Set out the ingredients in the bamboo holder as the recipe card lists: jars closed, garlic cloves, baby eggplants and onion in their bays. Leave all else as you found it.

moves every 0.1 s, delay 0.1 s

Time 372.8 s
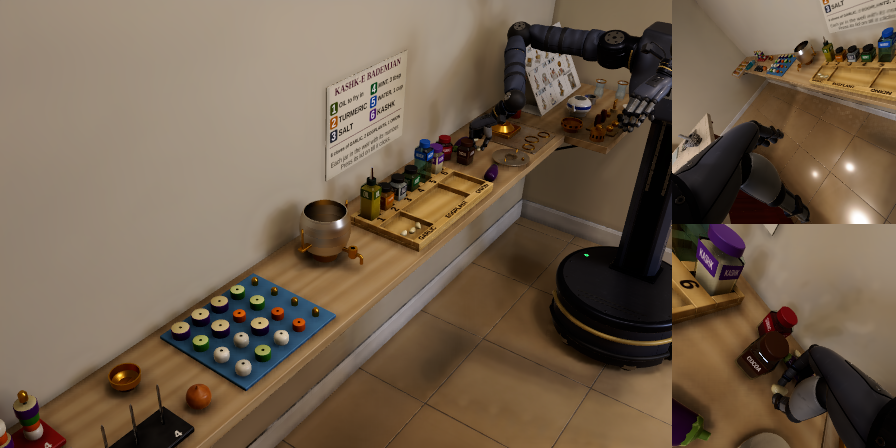C533 R633786834504600508409501541003t515533624i516558625m507544564r490540557l479540552e671704891 L715708715500600500586500551096t515512623i521394624m504394625r487393622l472396602e798704701

R492455483500498500500
R490465477t502511497r500502499l500501499
R488478471500498500500
R484490463500497500500e482506470
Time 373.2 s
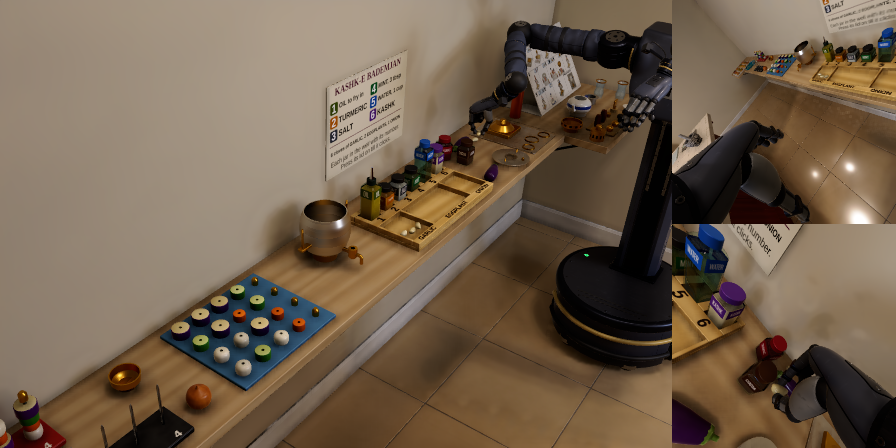C533 R629768825504600508408500539003t515533624i516558625m507545563r490542556l478542551e670703890 L715708715500600500586500551096t515512623i521394624m504394625r487393622l472396602e798704701

R480500457501496500500e480506462
R479508454500496500500
R480513454500496501500
R480516456500496501500
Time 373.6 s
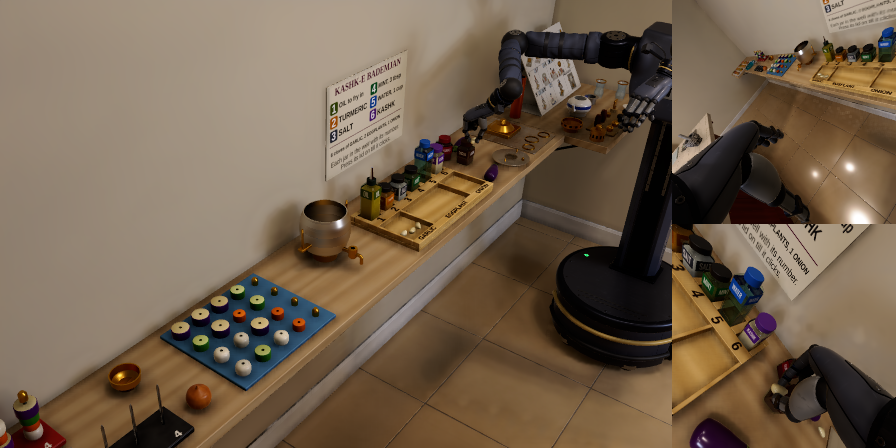C533 R620769806504600508406501533003t516533624i516558625m507545563r490543556l478542551e662706874 L715708715500600500586500551096t515512623i521394624m504394625r487393622l472396602e798704701

R481517457500496500500
R482516459500496500500
R484514463499496501500
R488511472499497501500
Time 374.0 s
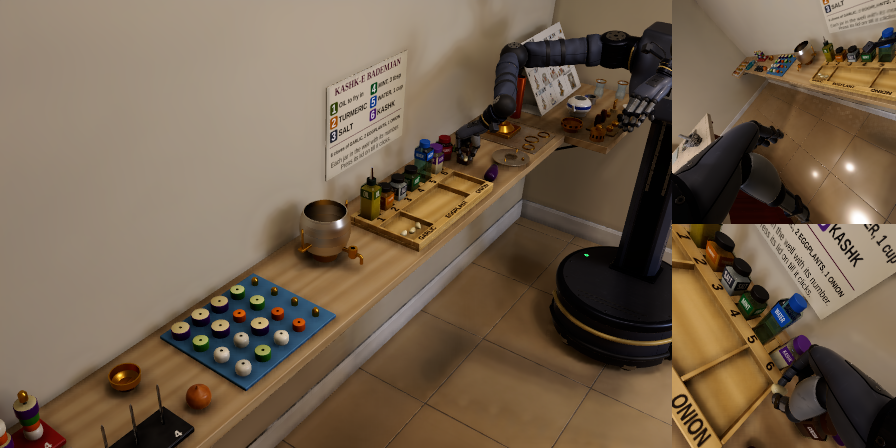C533 R612776787503600509404501527003t516533624i516558625m507545563r490543556l478542551e658711854 L715708715500600500586500551096t515512623i521394624m504394625r487393622l472396602e798704701

R491508481
R495504491
hold
R500500500
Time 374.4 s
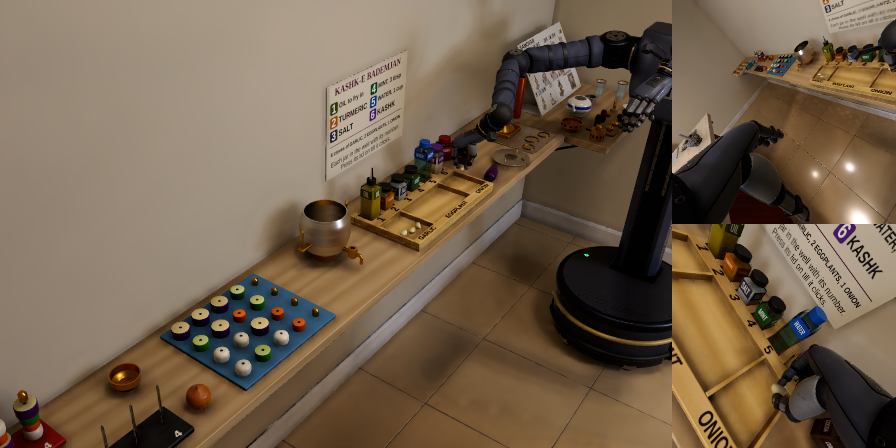C533 R609779780503600509403500525003t516533624i516558625m507545563r490543556l478542551e658714845 L715708715500600500586500551096t515512623i521394624m504394625r487393622l472396602e798704701

hold
hold
B506500500
B515500500
R499501499 B526500500
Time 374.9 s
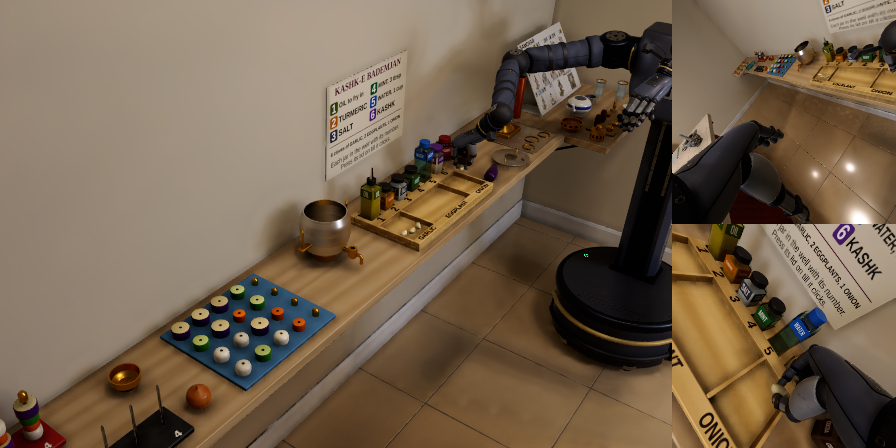C533 R608778779502600508403500525003t516533624i516558625m507545563r490543556l478542551e657714844 L714708714500600500586500551096t515512623i521394624m504394625r487393622l472396602e797704700

B536500500
B546500501
B553500501
B558500501
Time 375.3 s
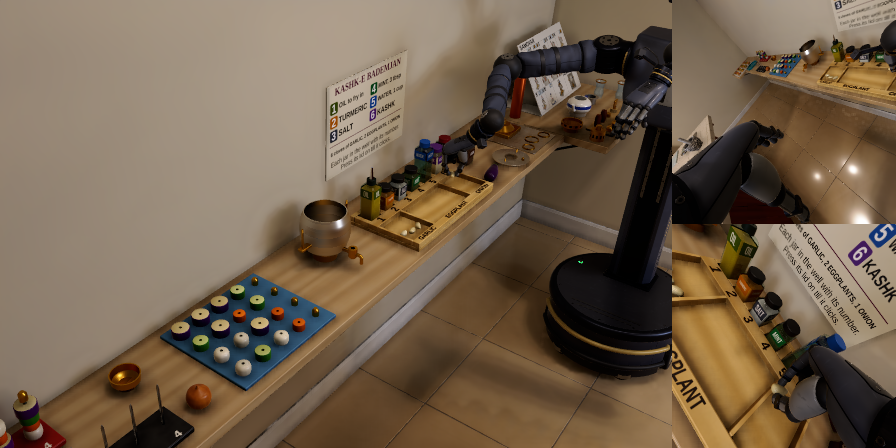C533 R597779765502600508403500525003t516533624i516558625m507545563r490543556l478542551e648714832 L703708700500600500586500552096t515512623i521394624m504394625r487393622l472396602e788704688

B562500500
B565500500
B565500501
B563500501
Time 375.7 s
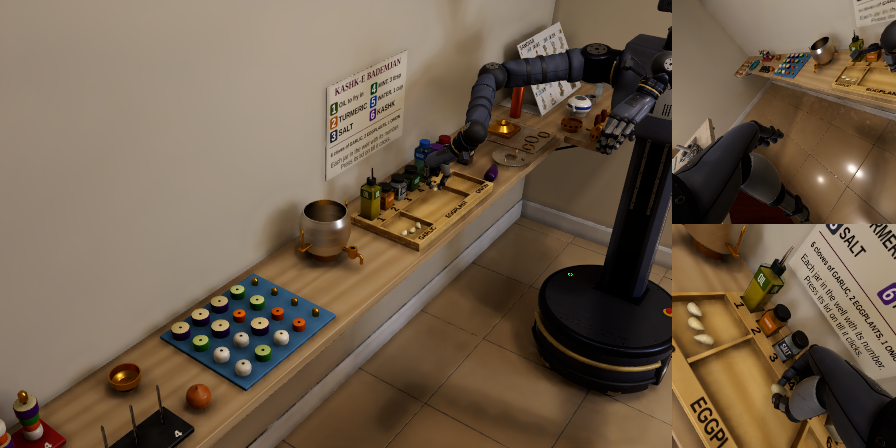C533 R580779742502600508403500525003t516533624i516558625m507545563r490543556l478542551e631714810 L686708677500600500586500552096t515512623i521394624m504394625r487393622l472396602e772704666

B560500500
B555500500
B548500501
B540500501
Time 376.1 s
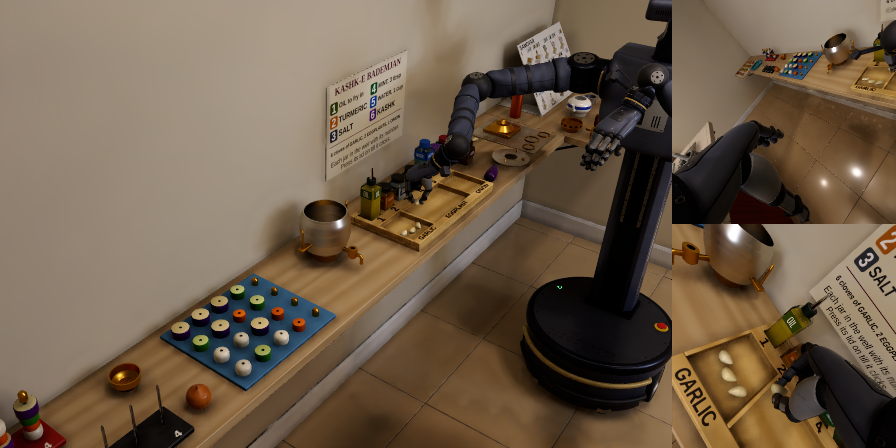C533 R565779721503600509403500525003t516533624i516558625m507545563r490543556l478542551e615714789 L671709656500600500586500552096t515512623i521394624m504394625r487393622l472396602e756704645

B531500500
B521500500
B510500500
hold
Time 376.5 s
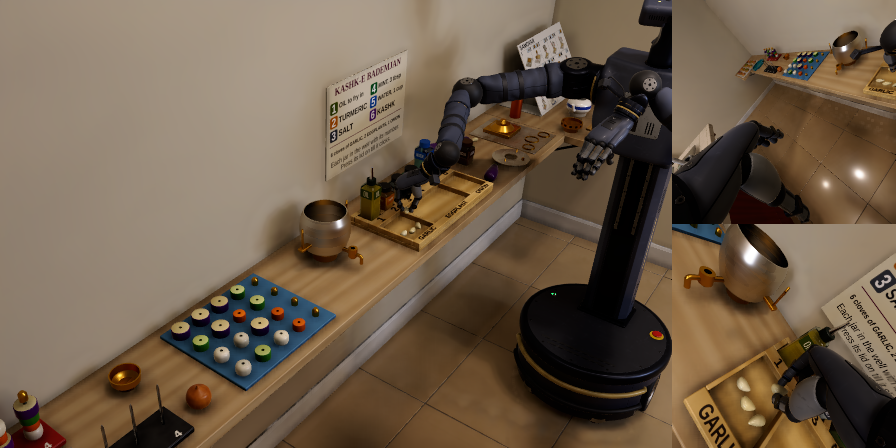C533 R557779711503600509403500525003t516533624i516558625m507545563r490543556l478542551e606714777 L663709646500600500586499552096t515512623i521394624m504394625r487393622l472396602e747704633

hold
hold
hold
hold
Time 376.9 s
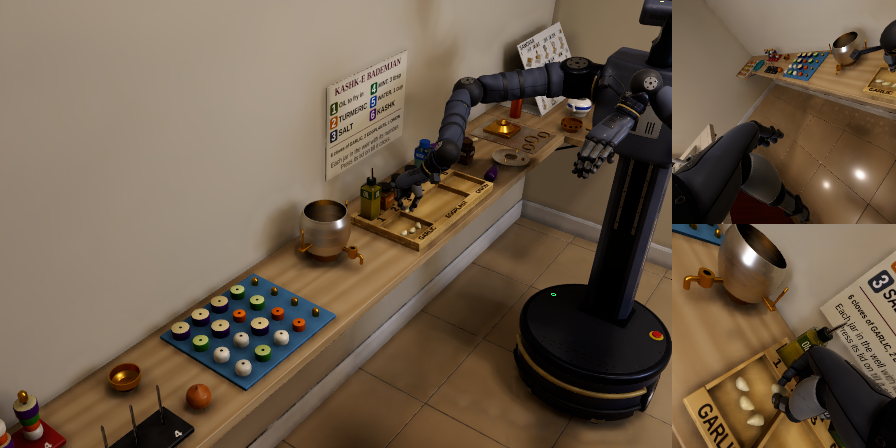C533 R558779712502600508403500525003t516533624i516558625m507545563r490543556l478542551e606714777 L664708647500600500586500552096t515512623i521394624m504394625r487393622l472396602e747704633

hold
hold
R500511502
R499523503
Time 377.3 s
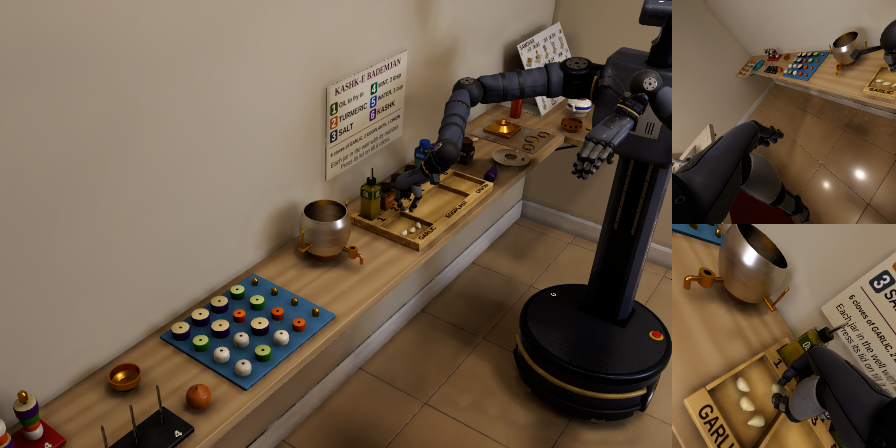C533 R557779711502600508403500525003t516533624i516558625m507545563r490543556l478542551e606714777 L664708647500600500586500552096t515512623i521394624m504394625r487393622l472396602e747704633

R499528503
R500526501
R500519501
R500511501
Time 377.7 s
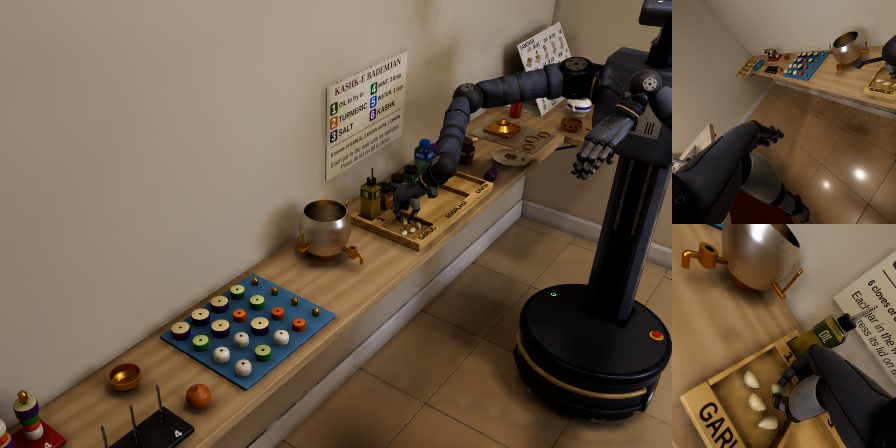C533 R557791712503600509403500525003t516533624i516558625m507545563r490543556l478542551e607718775 L664708647500600500586500552096t515512623i521394624m504394625r487393622l472396602e747704633

R500505501
hold
R500500500
hold
Rt500509498i501492498
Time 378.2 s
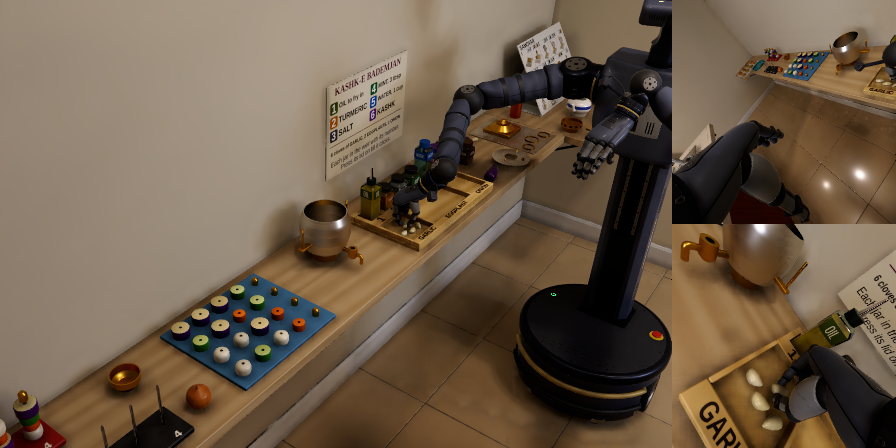C533 R557793713502600509403500525003t516533624i516558625m507545563r490543556l478542551e607719775 L664708647500600500586500552096t515512623i521394624m504394625r487393622l472396602e747704633

Rt500503499i500497499
Rt500499500i500501500
Rt500497500i500502500
Rt500497500i500503500
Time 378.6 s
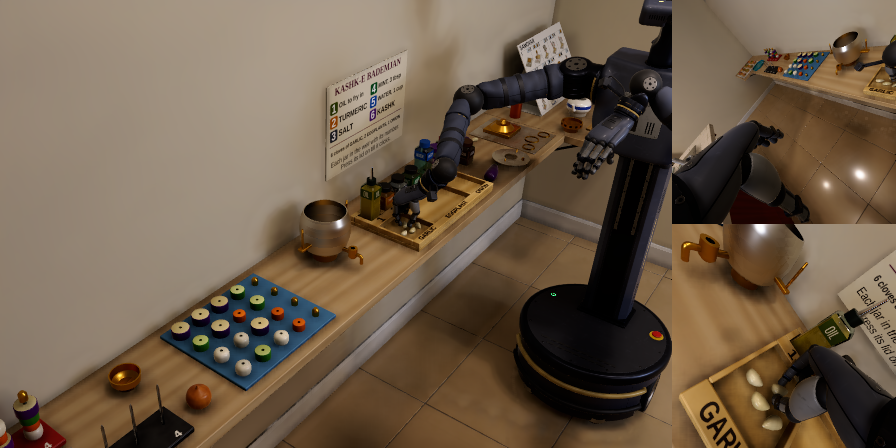C533 R557793713502600509403500525006t515531624i516560626m507545563r490543556l478542551e607719775 L664708647500600500586500552096t515512623i521394624m504394625r487393622l472396602e747704633

Rt500496500i499504500
Ri499505500m500498503r500500503l500498504
Rm500498505r500499504l500499503
Ri500503500m500499507r500498507l501498506
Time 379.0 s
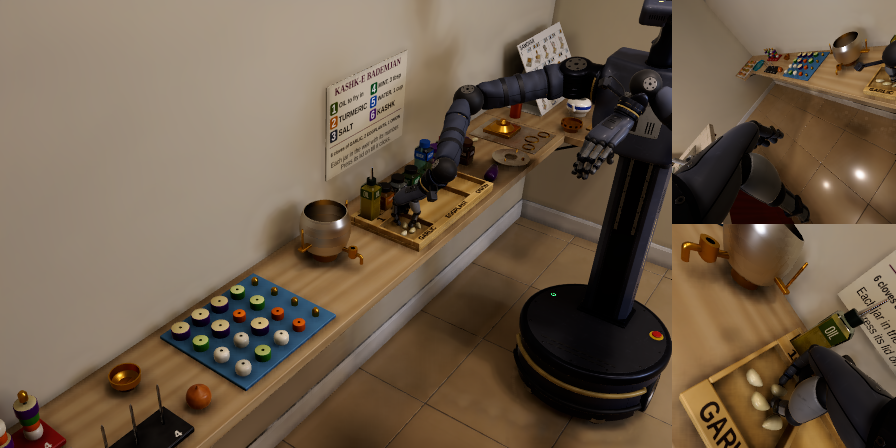C533 R557793713502600509403500525011t515528624i515564626m507544565r490543558l478541552e607719775 L664708647500600500586500552096t515512623i521394624m504394625r487393622l472396602e747704633

Rr500499504l500500503
R500498500r500501503l500500503
R501490502m500500502r500500502l500500502
R501480505t500496500i500504500m500500502r500500502
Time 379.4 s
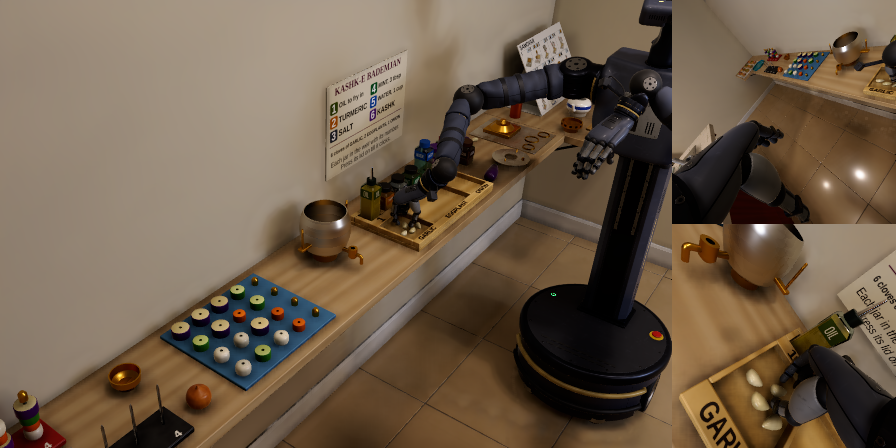C533 R557792713502600509403500525013t515527624i515567626m507543570r490542563l478540557e607719775 L664708647500600500586500552096t515512623i521394624m504394625r487393622l472396602e747704633

R503473515500502500500m500500502
R506470525500504500500m500500502r500499501l501500501
R508469535500505500500m499500502r500499501
R510468542500505500500
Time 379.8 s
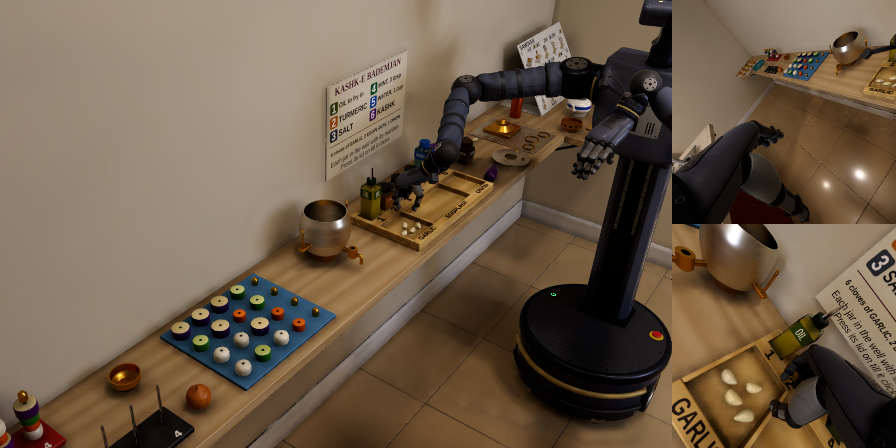C533 R559780721502600508404500529018t515523624i515570626m507543573r490541565l479540558e606714783 L664708647500600500586500552096t515512623i521394624m504394625r487393622l472396602e747704633

R511470545500505500500r500500501l500499501
R511473546500506499500r500500501
R511476548500506499500
R511477548501506500500
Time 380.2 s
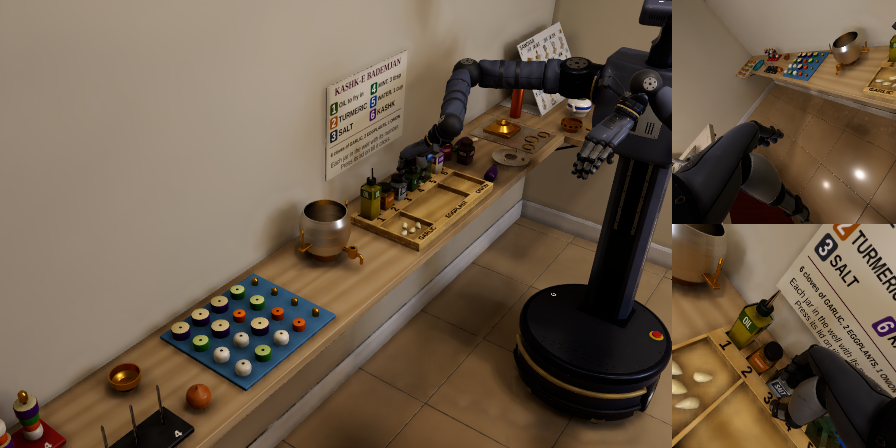C533 R563768741503600508407500537018t515523624i515571626m506543574r490540566l479539560e609708802 L664708647500600500586500552096t515512623i521394624m504394625r487393622l472396602e747704633

R511477548501506500500
R511478549500507499500
R511478549500507499500
R511478548500506500500
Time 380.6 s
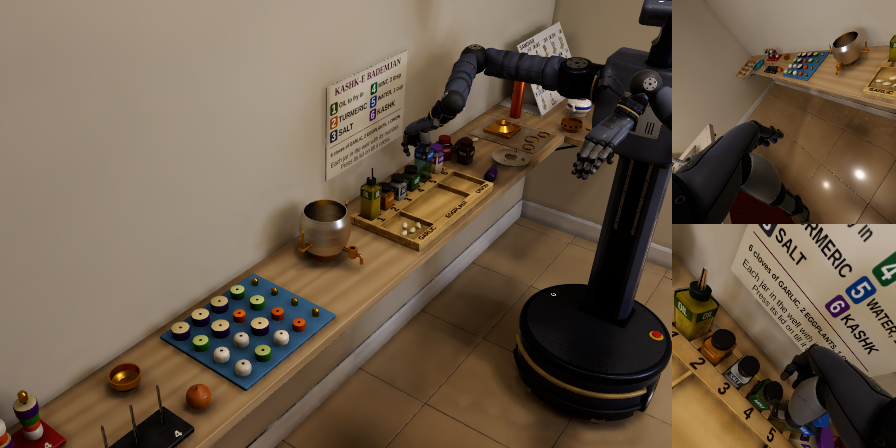C533 R568758763504600507411500546018t515523624i515571626m506543574r490540566l478539560e617702821 L664708647500600500586500552096t515512623i521394624m504394625r487393622l472396602e747704633

R510479544500505500500
R509481540501505499500
R508486531501504499500e519499520
R505490521500503500500
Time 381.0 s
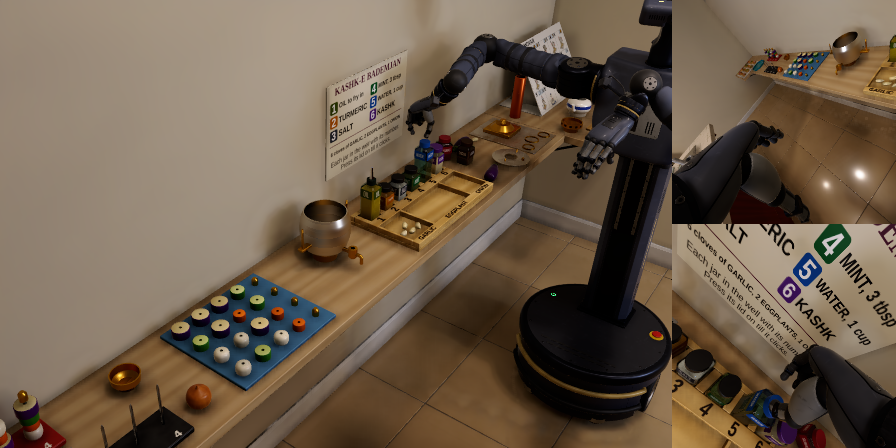C533 R572749782505600507415500553018t515523624i515571626m506543574r490540566l478539560e629698835 L664708647500600500586500552096t515512623i521394624m504394625r487393622l472396602e747704633

R502495511
hold
hold
hold
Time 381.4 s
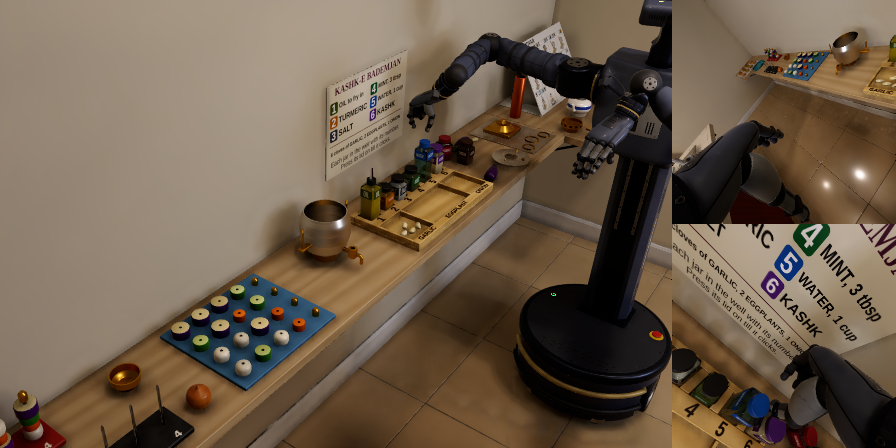C533 R573747786505600507416500554018t515523624i515571626m506543574r490540566l478539560e633698839 L664708647500600500586500552096t515512623i521394624m504394625r487393622l472396602e747704633

hold
hold
B495500500
B486500500
B477500500
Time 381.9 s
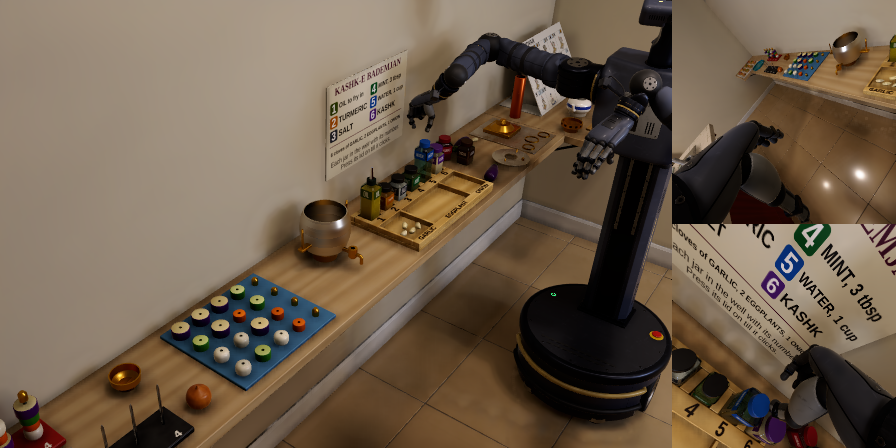C533 R573747786505600507416500554018t515523624i515571626m506543574r490540566l478539560e633698840 L664709647500600500586500552096t515512623i521394624m504394625r487393622l472396602e747704634

B468500500
B460500500
B452500500
B446500500
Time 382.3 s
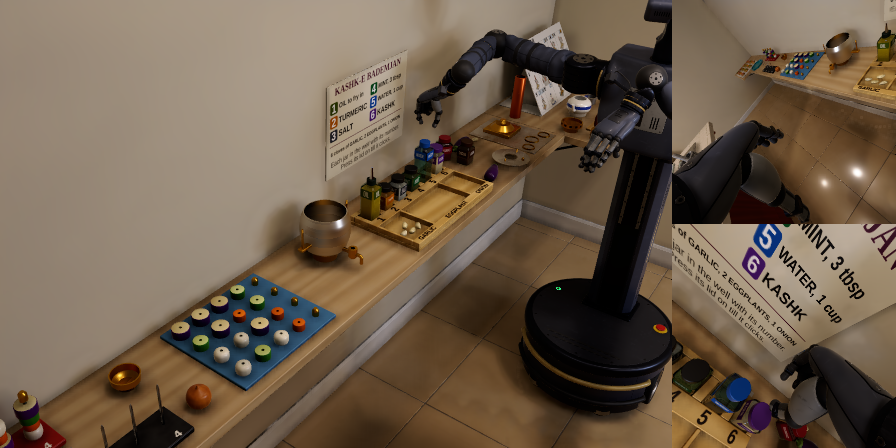C533 R581747797505600507416500554018t515523624i515571626m506543574r490540566l478539560e641698851 L672708658500600500586500552096t515512623i521394624m504394625r487393622l472396602e755704644

B440500500
B436500500
B434500500
B433500500
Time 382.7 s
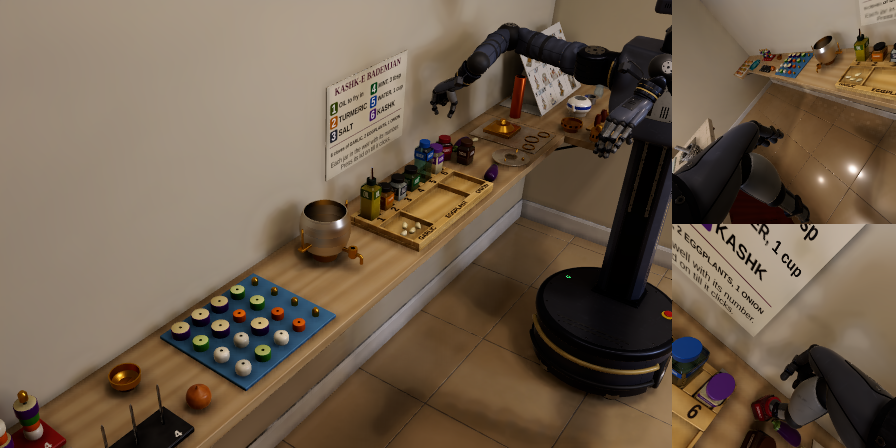C533 R597747818505600507416500554018t515523624i515571626m506543574r490540566l478539560e657698871 L688708679500600500586500552096t515512623i521394624m504394625r487393622l472396602e771704665

B433500500
B434500500
B437500500
B441500500
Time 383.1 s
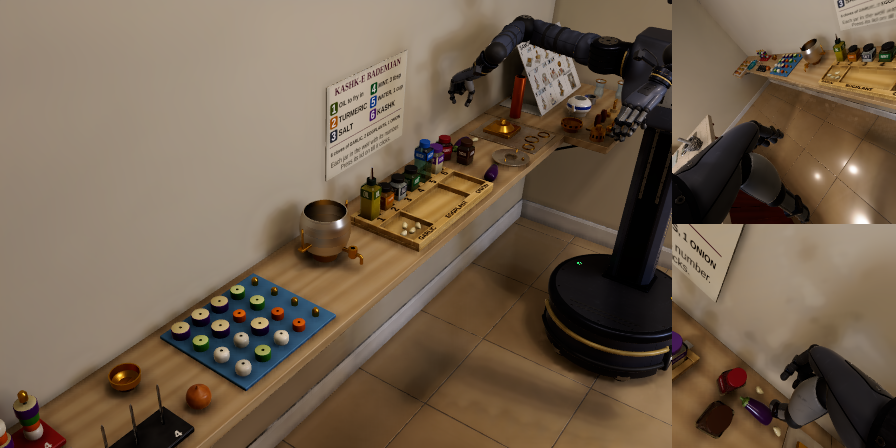C533 R615747842505600507416500554018t515523624i515571626m506543574r490540566l478539560e675698895 L706708703500600500586500552096t515512623i521394624m504394625r487393622l472396602e789704689

B446500500
B453500500
B460500500
B468500500
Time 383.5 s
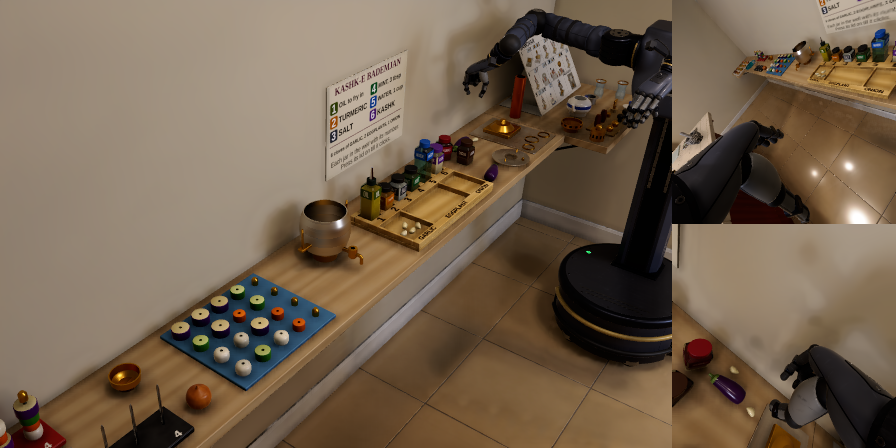C533 R630747861505600507416500554018t515523624i515571626m506543574r490540566l478539560e690698914 L721708722500600500586500552096t515512623i521394624m504394625r487393622l472396602e804704708

B478500500
B487500500
hold
hold
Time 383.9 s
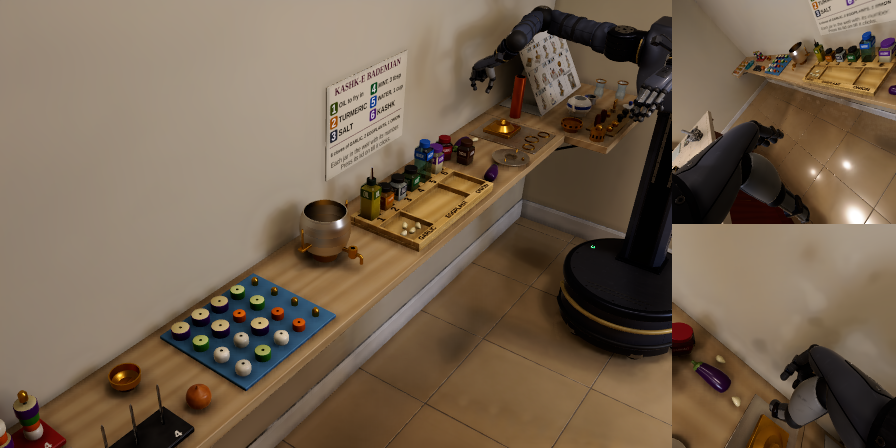C533 R637747870504600507416500554018t515523624i515571626m506543574r490540566l478539560e696698923 L728708731500600500586500552096t515512623i521394624m504394625r487393622l472396602e810704717

hold
hold
hold
hold
